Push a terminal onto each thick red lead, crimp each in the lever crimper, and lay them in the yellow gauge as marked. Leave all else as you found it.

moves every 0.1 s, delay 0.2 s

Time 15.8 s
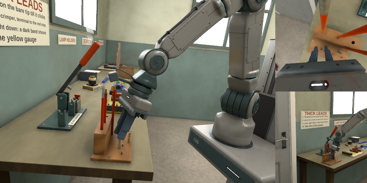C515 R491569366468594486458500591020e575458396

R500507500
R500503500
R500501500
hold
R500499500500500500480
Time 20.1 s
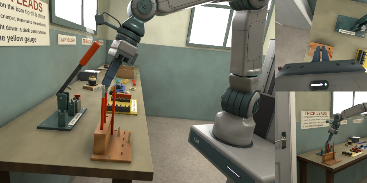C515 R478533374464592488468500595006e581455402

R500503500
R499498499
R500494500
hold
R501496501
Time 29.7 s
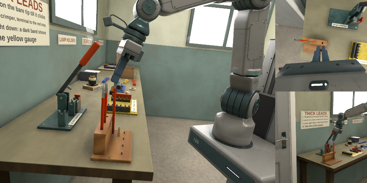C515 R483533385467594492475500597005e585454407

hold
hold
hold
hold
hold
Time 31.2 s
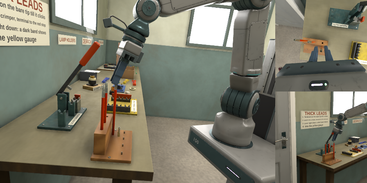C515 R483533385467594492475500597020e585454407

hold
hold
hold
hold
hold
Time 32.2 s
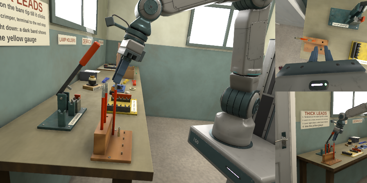C515 R486531386466593488470501595020e590452411

R510526509490478512500
R505522508490481514500
R502518507489483515500
R499516506489484516500
R495516503488485518500
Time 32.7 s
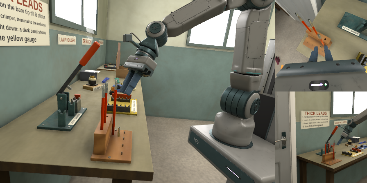C515 R492544391459581459437507577020e591452415

R492516501488487519500
R489515496492492515500
R489513492496496509500
R493507491
hold
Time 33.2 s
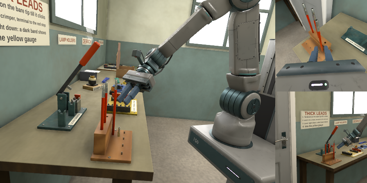C515 R488552391451560437421500562020e577455411

hold
hold
hold
R496505495
R492510489
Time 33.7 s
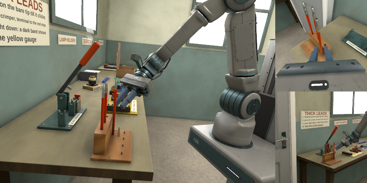C515 R487553389450559436421500561020e576456411

R490513485
R491511485
R495507491
hold
R500500500
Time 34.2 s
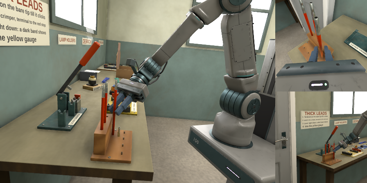C515 R483558383451559436421500561020e570458407

R500500500500500500480
R500500500
hold
hold
hold
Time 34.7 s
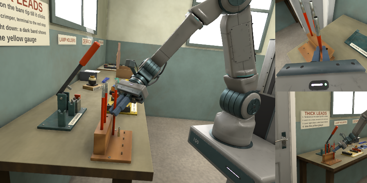C515 R483558383451559436421500561007e570458407

hold
R500489500
R500478501498501498500
R499466507491505491500
R497464513484510482500
R493471517479514476500
R490481517476517474500
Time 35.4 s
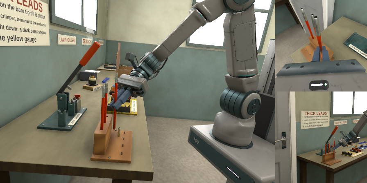C515 R483548385452558434424511564007e576456411

R484492516475519473500
R478498516476520473500
R473503515477522474500e468513495
R469507514477523474500
R466511513478524475500
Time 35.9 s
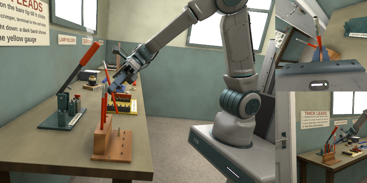C515 R475542393456551426464565567007e565459411

R462515513478525475500
R460519512479526475500
R457522511480526475500
R455525510481527475500
R455526510482526476500
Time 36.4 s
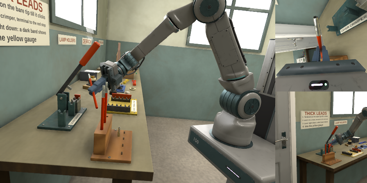C515 R457549400446546430524589539007e549469409

R463523508486522481500
R473517505490516487500
R487508502495508493500
hold
R500500501
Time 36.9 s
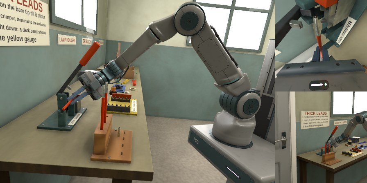C515 R438560403438549439561579502007e538478408

hold
hold
R497502500500501500500
R494505499
R495510499
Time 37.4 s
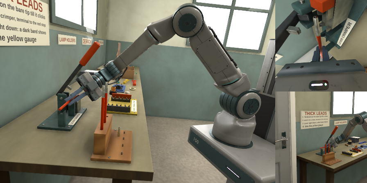C515 R438560403438550439562579501007e538478408

R498513500
R500512501
R500508502
R500504503
R500502505
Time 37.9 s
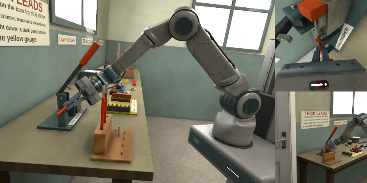C515 R436565403438550440562579501007e535481408

hold
R500500502500500500513
R500500501
hold
hold
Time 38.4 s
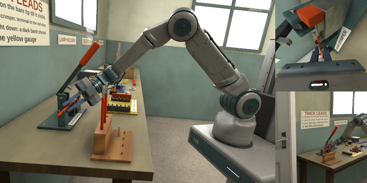C515 R436566405438550440562579501020e534482409

hold
hold
R507495506501500498500
R516489514501501496500e512489500
R528478526502502494500e522479503
R537472534503503492500e530472506
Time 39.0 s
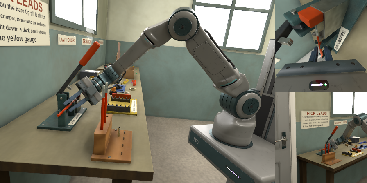C515 R439564407439552441564577502020e536479409

R541464540504503490500e535469509
R539461541504503490500e536473508
R529454539504503490500e532478507
R517447536503503491500e524484506
R500441530503503492500
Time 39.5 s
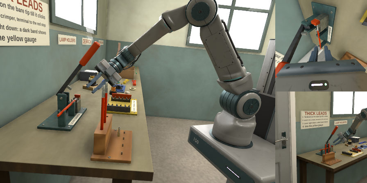C515 R457546426444564447575566502020e553466413

R486440524503502493500
R476440518503502495500
R472441514503502496500
R476446503502502496500
R483455492502501495480
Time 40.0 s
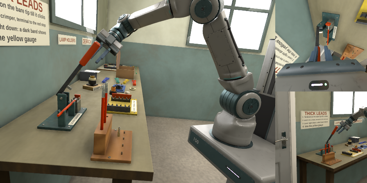C515 R450516438450573453582558502020e552466416

R496472476502501495500
R507489467502501495500e510494481
R516503471501501496500
R520511484502501497500
R527519496504502498500
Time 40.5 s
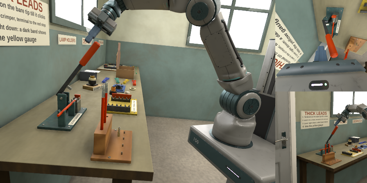C515 R449504427456579457587550502000e553466411

R534525499507504497500
R541534500509505495500
R544541501511505494500
R543548501512505494500
R540552500512505494500
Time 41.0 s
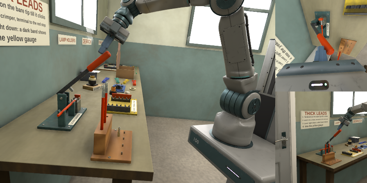C515 R467518427458586471589545502000e571457408

R534555499512505494500
R528555499511505494500
R520548499509504495500
R513540499507503496500e493504486
R508533499505502497500
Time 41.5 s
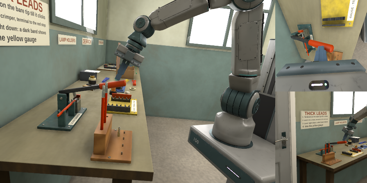C515 R482543427463592492593538502000e581454407

R506529499503501497500
R504526499502501497500
R504525499
R499500500500500500510
R499500500500500500505
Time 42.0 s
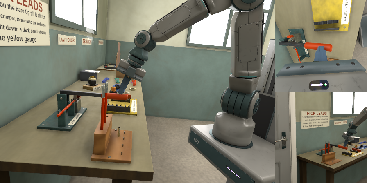C515 R484553427464593498593536502000e578456403

hold
hold
hold
R499500500
R498492499502501499500
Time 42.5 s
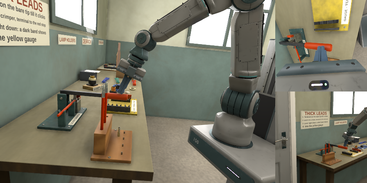C515 R484552427464593498593536502000e578456403

R495480498504502499500
R488463497507503500500
R480449497509503502500
R471441497510504503500
R464442498510504504500
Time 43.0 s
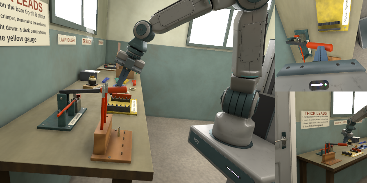C515 R481538427464593508593536502000e582455401

R456446498510505504500
R452452498510505504500
R452460499509504503500
R457468499507503503500
R466477495505502502500
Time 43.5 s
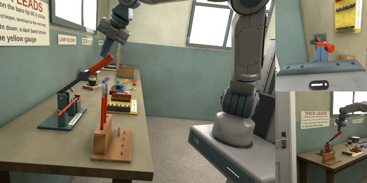C515 R460512426459588526591542502000e570462390

R475486487
R483508474500500499500
R487532466498499498522
R489552467497499496500
R490560472496498495500e484517483
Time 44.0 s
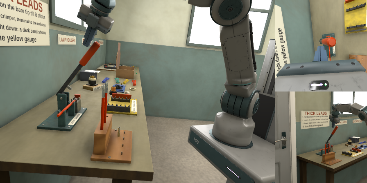C515 R448511418460586530591542502014e558470384

R490564477495498494500
R490565477495498495500
R489564480495499495500
R490561483496499496500
R490548491497499497500
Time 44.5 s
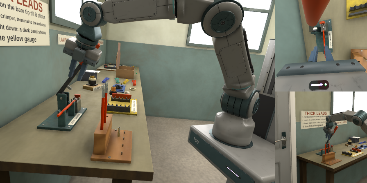C515 R443543405467592522594533502022e549479377

R493531498
R496514501
R499506500
hold
hold
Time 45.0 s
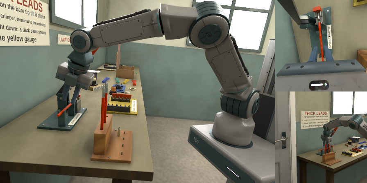C515 R440558403470593520595531502022e543485376

R500499501
hold
hold
R500499501
hold
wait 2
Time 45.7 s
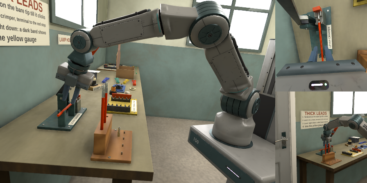C515 R440557403470593520595531502022e543485377

R497508502
R495517504
R493522506501500500500
R494520505
R497513503
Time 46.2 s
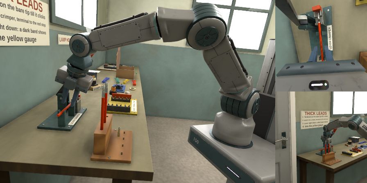C515 R439563404470593520595531502022e541487377

hold
hold
R500499500500500500478
hold
hold
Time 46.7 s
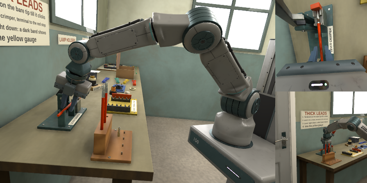C515 R438566405469593521595531502008e539489377

R500500500
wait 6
R500491499
R503482501
R517483512503500502500
R531492527506501504500
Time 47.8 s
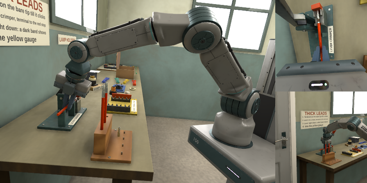C515 R438563405470593521595531502007e540488377

R541500545507502504500
R541505550504501503500
R538508555502500500500
R535508558500500498500
R531508560499500496500
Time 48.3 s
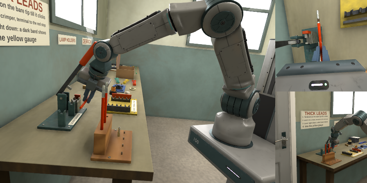C515 R455563425465590527593536504007e552475381

R529508560497500495500e497489536
R526507561496500494500
R522507557495500494500
R515509542496500496500
R509512524498499498500
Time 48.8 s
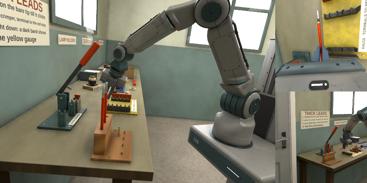C515 R469567456473594523596528502007e550470400

R504509508
R501504502500500499500
R500500500
hold
hold
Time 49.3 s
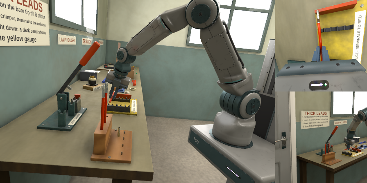C515 R471570462475595520597525502007e547470404

R501502500
R501504499
R501507500
R500508500
R500509500
R500509500
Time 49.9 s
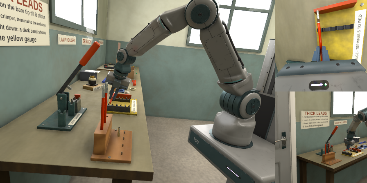C515 R472572462475595520597525502007e547471405

R500507500
R500505500
hold
R500500500500500500511
hold
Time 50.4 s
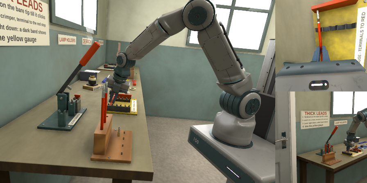C515 R472576462475595521597525502007e545472405

hold
hold
hold
hold
hold
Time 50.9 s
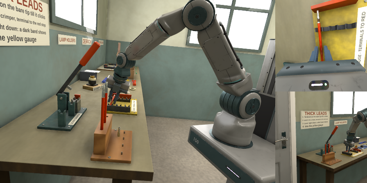C515 R472576462475595520597525502018e545472405

R503491498
R505481494500498500504
R507472481501487502500
R507472468503475503500
R506475459504466505500
R504481455505462505500
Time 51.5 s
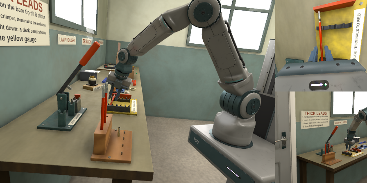C515 R474568457471594518595527513022e556465405

R503485456505461506500
R504486456505461508500
R504487456505461509500
R504487456506461510500
R504489455506462511500
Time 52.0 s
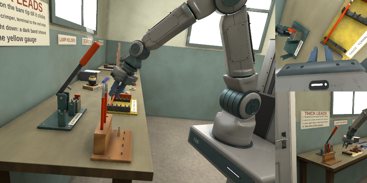C515 R476559435454589501563532571022e574456414

R504489456506462513500
R505490457505462514500
R505491457505462514500
R505492457505462515500
R505493456505463517500
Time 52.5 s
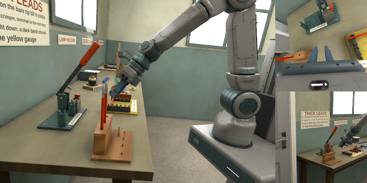C515 R479554412444578474499530595022e581454419

R506494458505463518500
R506495458505464519500
R505497457504464519500
R504501458503467518500
R499506466502477512500e478507496
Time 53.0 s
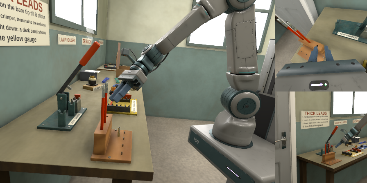C515 R482550391448565445435512575022e578455420

R495509475501488506500
R495507486
R497503496500499501500
hold
hold
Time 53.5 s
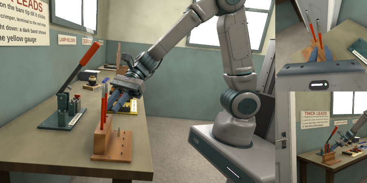C515 R481553378456559432416500554022e570457418

hold
R497505495
R493509489
R490513486
R491511487
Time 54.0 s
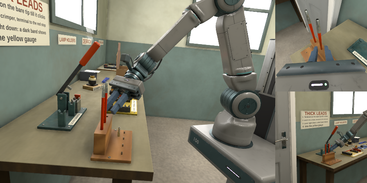C515 R480555376456559432416500554022e568458418

R495507492
hold
hold
R500500500500500500478
hold
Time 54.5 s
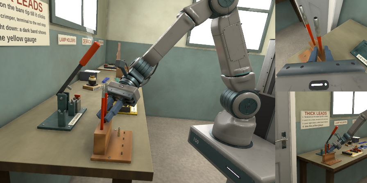C515 R478558372456559432416499554022e564460417

hold
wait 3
R500490500
R500476500
R500456500
R500446501498502499500
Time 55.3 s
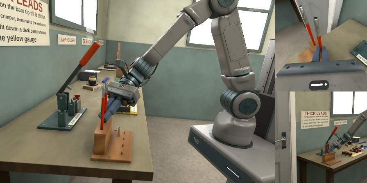C515 R477556372456559432416500554007e567458417

R493456506491508491500
R486477511483515482500
R480498515478520476500
R479506515477522475500
R478510517477523475500
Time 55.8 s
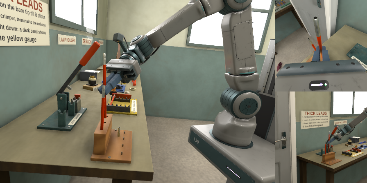C515 R474537375456556430426521564007e572456417

R476512519477524475500
R474514520477524475500
R474515521477524475500
R473517522478524475500
R472518524478524475500
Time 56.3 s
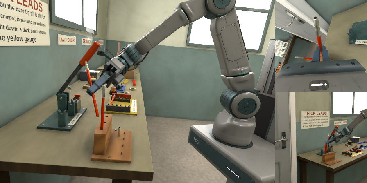C515 R462543384450549428476571566007e560462421

R471520525479525475500
R470521526479525475500
R470522526479525475500
R470523525480524476500
R476519521484520481500
